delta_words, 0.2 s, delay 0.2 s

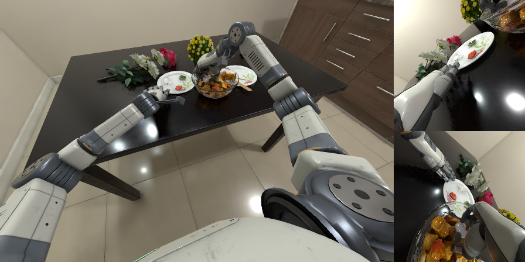R 43 339 517, 7 98 16, -91 -1 42, 12, tips 18 29 106, 17 68 107, 6 43 68, -10 41 60, -22 40 54. L -160 424 438, -4 96 27, 17 27 -95, 30, tips 55 -104 74, 27 -143 97, 4 -153 102, -17 -145 97, -40 -122 85. Camera 1146, 0 81 59, 100 0 0

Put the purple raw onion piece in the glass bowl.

R left 4 up 16 away 1 tipaway 0 open 10t499492500i499506500m500500503r500500502l500500501 L down 3 near 1 tipnear 1 close 2t500500500i500505505m500500500r500501501l500500500
